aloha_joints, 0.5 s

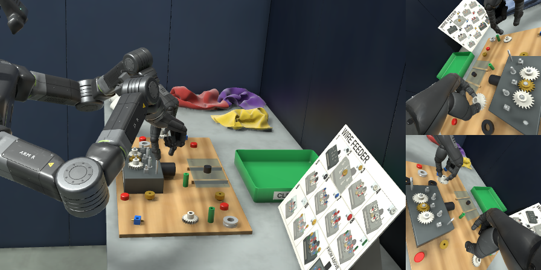R joints 91 41 -60 108 73 -83 28, 524 -111 156, 0 0 -100, 82 57 0, 17, tips 15 24 124, 15 70 125, 7 43 74, -10 40 66, -22 39 59. L joints 74 34 -41 105 63 -92 16, 545 128 130, 1 0 -100, -80 60 0, 5, tips 15 -32 124, 16 -59 125, 6 -45 64, -10 -43 57, -22 -42 52. Torso joints 181. Base. Camera 340 -1445 762, 19 91 -38, 98 -18 8
[1.299, 0.591, -0.709, 1.831, 1.096, -1.601, 0.274, 0.05, 0.015, -0.032, 0.124, 0.016, -0.059, 0.125, 0.006, -0.045, 0.064, -0.010, -0.043, 0.057, -0.022, -0.042, 0.052, 1.594, 0.715, -1.052, 1.887, 1.282, -1.440, 0.491, 0.18, 0.015, 0.024, 0.124, 0.015, 0.070, 0.125, 0.007, 0.043, 0.074, -0.010, 0.040, 0.066, -0.022, 0.039, 0.059, 0.181, 0.000, 0.000, 0.000]

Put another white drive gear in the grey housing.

[1.287, 0.510, -0.761, 1.976, 1.052, -1.653, 0.437, 0.00, 0.017, -0.046, 0.120, 0.018, -0.046, 0.120, 0.006, -0.045, 0.063, -0.011, -0.043, 0.056, -0.022, -0.042, 0.051, 1.479, 0.856, -1.036, 1.675, 1.354, -1.278, 0.117, 0.18, 0.015, 0.024, 0.124, 0.015, 0.070, 0.125, 0.007, 0.043, 0.073, -0.010, 0.040, 0.066, -0.021, 0.039, 0.058, 0.181, 0.000, 0.000, 0.000]
